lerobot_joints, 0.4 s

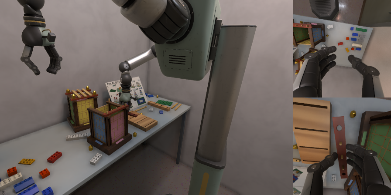R joints 69 34 -101 95 -68 -19 60, 465 -161 136, -1 1 -100, 2 100 1, 20, tips 0 -20 145, 23 18 146, 0 18 147, -23 18 146. L joints 137 49 -131 109 -77 26 45, 500 317 492, 1 -1 -100, 13 99 -1, 31, tips 0 25 145, 23 -23 147, 0 -23 147, -23 -24 147. Torso joints 914. Base. Camera -96 644 604, 42 -84 -34, -89 -46 4
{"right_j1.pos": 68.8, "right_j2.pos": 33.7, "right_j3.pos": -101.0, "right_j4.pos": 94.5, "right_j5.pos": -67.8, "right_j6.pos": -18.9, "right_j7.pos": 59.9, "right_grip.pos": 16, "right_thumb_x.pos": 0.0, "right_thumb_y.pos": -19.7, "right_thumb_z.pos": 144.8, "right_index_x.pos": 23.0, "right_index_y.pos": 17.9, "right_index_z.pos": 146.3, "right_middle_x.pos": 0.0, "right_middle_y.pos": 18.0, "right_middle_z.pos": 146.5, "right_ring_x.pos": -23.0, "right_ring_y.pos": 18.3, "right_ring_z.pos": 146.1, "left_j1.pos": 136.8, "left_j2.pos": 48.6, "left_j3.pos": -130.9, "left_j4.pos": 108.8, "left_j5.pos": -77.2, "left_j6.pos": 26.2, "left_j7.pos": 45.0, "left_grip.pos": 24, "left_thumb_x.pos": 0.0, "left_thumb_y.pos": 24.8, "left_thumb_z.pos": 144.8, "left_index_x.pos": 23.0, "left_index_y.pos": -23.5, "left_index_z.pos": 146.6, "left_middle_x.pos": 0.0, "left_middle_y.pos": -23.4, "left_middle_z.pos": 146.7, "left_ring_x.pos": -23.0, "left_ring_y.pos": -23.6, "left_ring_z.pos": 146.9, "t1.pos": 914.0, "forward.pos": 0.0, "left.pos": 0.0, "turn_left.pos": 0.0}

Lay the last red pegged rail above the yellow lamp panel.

{"right_j1.pos": 79.3, "right_j2.pos": 33.5, "right_j3.pos": -103.4, "right_j4.pos": 100.0, "right_j5.pos": -72.2, "right_j6.pos": -11.1, "right_j7.pos": 49.8, "right_grip.pos": 4, "right_thumb_x.pos": 0.0, "right_thumb_y.pos": -14.5, "right_thumb_z.pos": 143.3, "right_index_x.pos": 23.0, "right_index_y.pos": 15.4, "right_index_z.pos": 145.5, "right_middle_x.pos": 0.0, "right_middle_y.pos": 15.4, "right_middle_z.pos": 145.7, "right_ring_x.pos": -23.0, "right_ring_y.pos": 15.4, "right_ring_z.pos": 145.2, "left_j1.pos": 136.8, "left_j2.pos": 48.7, "left_j3.pos": -130.9, "left_j4.pos": 108.8, "left_j5.pos": -77.2, "left_j6.pos": 26.1, "left_j7.pos": 45.0, "left_grip.pos": 24, "left_thumb_x.pos": 0.0, "left_thumb_y.pos": 25.6, "left_thumb_z.pos": 144.7, "left_index_x.pos": 23.0, "left_index_y.pos": -22.9, "left_index_z.pos": 146.5, "left_middle_x.pos": 0.0, "left_middle_y.pos": -22.8, "left_middle_z.pos": 146.7, "left_ring_x.pos": -23.0, "left_ring_y.pos": -23.7, "left_ring_z.pos": 146.9, "t1.pos": 914.5, "forward.pos": -0.1, "left.pos": -0.1, "turn_left.pos": 0.0}
